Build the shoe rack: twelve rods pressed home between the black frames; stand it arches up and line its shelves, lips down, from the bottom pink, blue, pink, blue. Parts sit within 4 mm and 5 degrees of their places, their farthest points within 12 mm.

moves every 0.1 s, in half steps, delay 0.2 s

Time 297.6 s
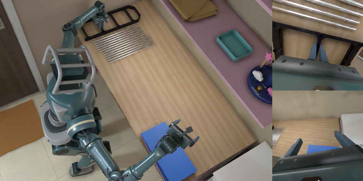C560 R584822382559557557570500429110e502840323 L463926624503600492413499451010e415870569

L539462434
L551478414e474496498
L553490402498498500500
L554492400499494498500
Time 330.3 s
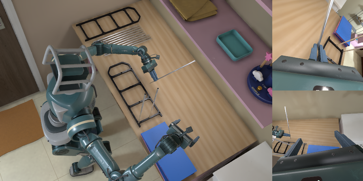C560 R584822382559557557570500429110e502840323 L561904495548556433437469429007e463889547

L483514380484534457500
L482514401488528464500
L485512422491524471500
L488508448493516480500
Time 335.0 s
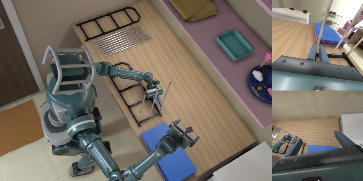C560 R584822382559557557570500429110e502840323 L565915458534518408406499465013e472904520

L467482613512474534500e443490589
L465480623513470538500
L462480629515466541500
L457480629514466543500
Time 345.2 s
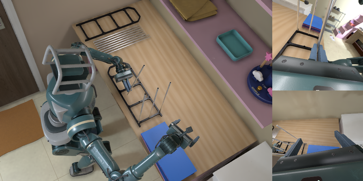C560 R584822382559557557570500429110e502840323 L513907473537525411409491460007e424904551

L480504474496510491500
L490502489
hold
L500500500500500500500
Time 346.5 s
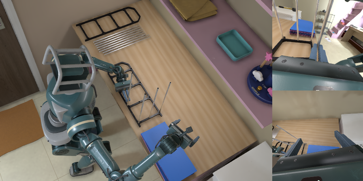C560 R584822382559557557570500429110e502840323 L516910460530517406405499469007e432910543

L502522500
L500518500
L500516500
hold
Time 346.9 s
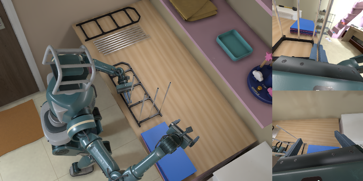C560 R584822382559557557570500429110e502840323 L517913460530517406405500469007e431912541

hold
hold
L500516500
L500524500
L500528500
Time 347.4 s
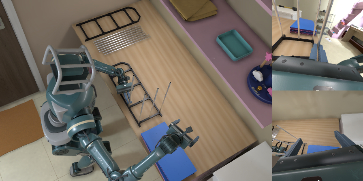C560 R584822382559557557570500429110e502840323 L517914460530517406405500469007e431912541

L500528498
hold
L500524500
L500514500
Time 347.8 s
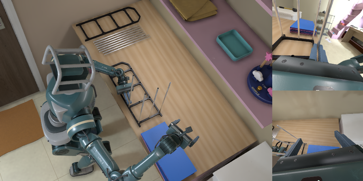C560 R584822382559557557570499429110e502840323 L517915460531514406405500469007e430913539

L500502500
L500500498
hold
hold
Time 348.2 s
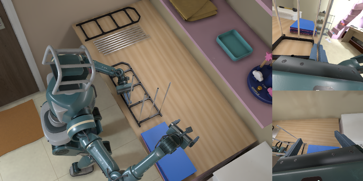C560 R584822382559557557570500429110e502840323 L517915460530516406405500469007e431913540

hold
L500500502502500500510
L500500502502500500506
hold
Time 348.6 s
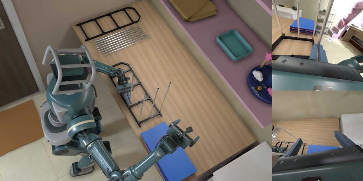C560 R584822382559557557570500429110e502840323 L517915460530517406405500469008e431912541

hold
hold
L499500506
L497500514
L489500534
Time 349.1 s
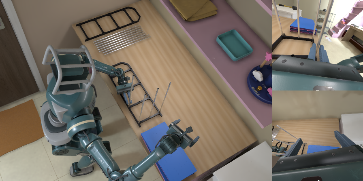C560 R584822382559557557570500429110e502840323 L516915460530518406405500469013e431912541

L486498556500498502500
L492494581505488512500
L502486598509480523500
L509480614512472534500
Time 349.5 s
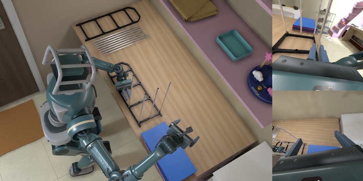C560 R584822382559557557570500429110e502840323 L514915471533520408406497466013e426908546

L514478625515466541500
L514478631518464544500
L510480632518464544500
L503486629517462546500
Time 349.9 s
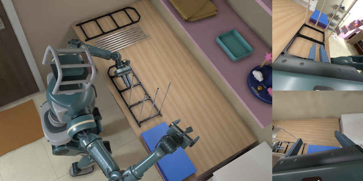C560 R584822382559557557570500429110e502840323 L516911493543537418418480447013e421897557

L496494623517460548500
L488504614519460548500
L480510606519460548500
L469518597519460548500
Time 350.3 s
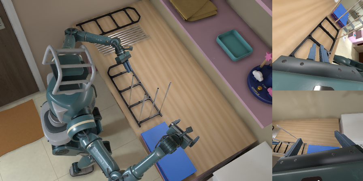C560 R584822382559557557570500429110e502840323 L517909520546563437445465424013e417879566

L463524590519458548500
L455530580518460550500
L450534574518460550500
L448536569519460548500
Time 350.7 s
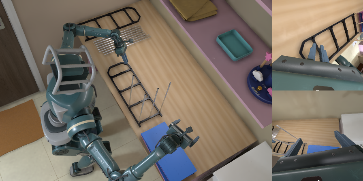C560 R584822382559557557570500429110e502840323 L510913540535585461483464408013e416870569

L444536568519460548500
L444534566519462548500
L448532561517464546500
L454528552515468539500
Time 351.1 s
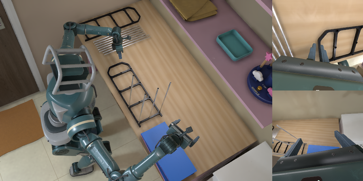C560 R584822382559557557570500429110e502840323 L497921557508598482526481405013e418869570

L463522542513474530500
L477514527509482521500
L485508517505490514500
L494504509502496507500
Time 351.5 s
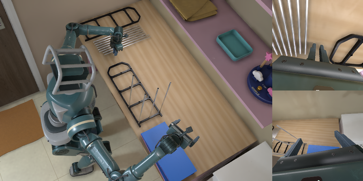C560 R584822382559557557570500429110e502840323 L489926566487599491547498412013e421870569

hold
hold
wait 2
L494500507
L490502516
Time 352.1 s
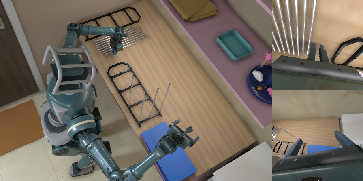C560 R584822382559557557570500429110e502840323 L488926567484598492548500412013e422871569

L485506527
L482510532
L485516525
L493522513
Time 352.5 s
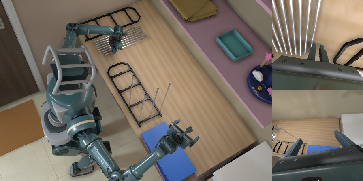C560 R584822382559557557570500429110e502840323 L487927570485598492548500412013e420870569

L497522503
L500516500
L500510500
L500504500
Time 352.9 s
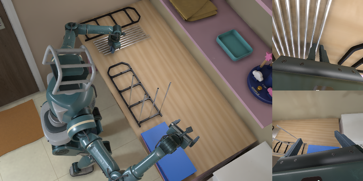C560 R584822382559557557570500429110e502840323 L484931573484598491548500412013e418870569

hold
hold
L500504500500500500487
hold
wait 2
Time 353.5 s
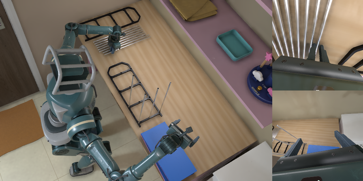C560 R584822381559557557570500429110e502840323 L484931573485598492548500412013e419870569

L500500498
L500494498
L503480495499502498500
L511462490497504495500
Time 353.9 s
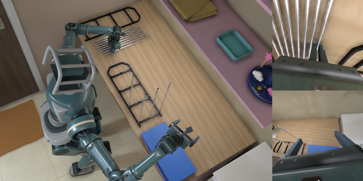C560 R584822382559557557570500429110e502840323 L485931573485598492548500412007e418870569

L529456476497510487500
L552464457494518476500
L573472438488526466500
L589470423485532459500
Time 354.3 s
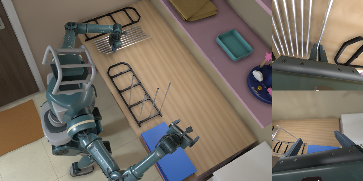C560 R584822382559557557570500429110e502840323 L490924568493599490541493409007e419869570

L598466413485536455500
L601462410483536452500
L601462408483536452500
L601462410484536451500
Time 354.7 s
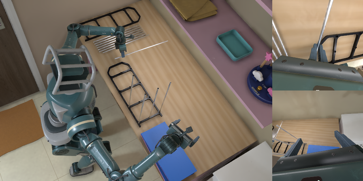C560 R584822382559557557570500429110e502840323 L510917551520595477512474404007e425873569

L597462409484536451500
L591462407483536452500
L580466403485538451500
L563472398484538451500
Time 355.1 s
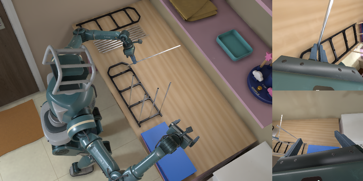C560 R584822382559557557570500429110e502840323 L531909532542580457476465410007e435880565

L538482396484536451500
L515490392483536452500
L491500386483538452500
L468506383484538451500
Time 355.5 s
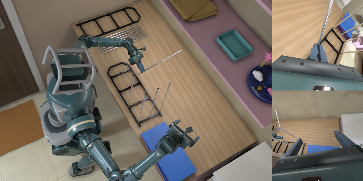C560 R584822382559557557570500429110e502840323 L540904509552556436441470425007e439890558

L454512387485536453500
L448514396486534457500
L453514410488530464500
L460512428491524471500
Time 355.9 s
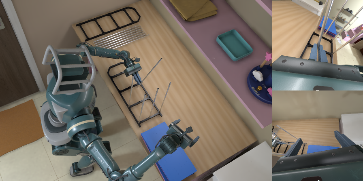C560 R584822382559557557570500429110e502840323 L531906486548531418416487447007e434903550

L472508448493518480500
L482506467495512486500
L490504481498506493500
L496502493
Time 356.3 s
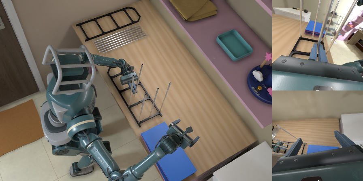C560 R584822382559557557570500429110e502840323 L525908474540518410409499459007e432910543

hold
hold
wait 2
L509500496
L523502491
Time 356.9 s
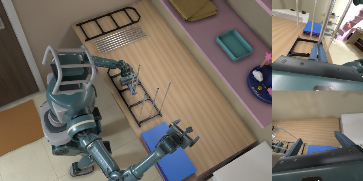C560 R584822382559557557570500429110e502840323 L524908473539517410408500460007e431910543

L539506485
L548510481
L539514485
L520518493
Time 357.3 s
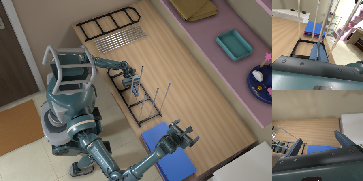C560 R584822382559557557570500429110e502840323 L530909471539517410408500460007e436911541

L506522500
L500522500
L500518500
L500514500
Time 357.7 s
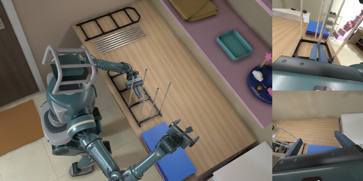C560 R584822382559557557570500429110e502840323 L534913469539517410408500460007e440912537

L500514500
hold
hold
hold
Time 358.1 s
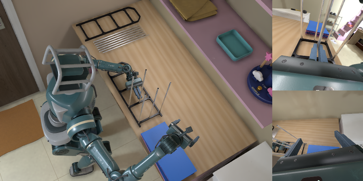C560 R584822382559557557570500429110e502840323 L534914469539516410408500460007e440913537

L500516500
L500524500
L500528500
L500528500
hold
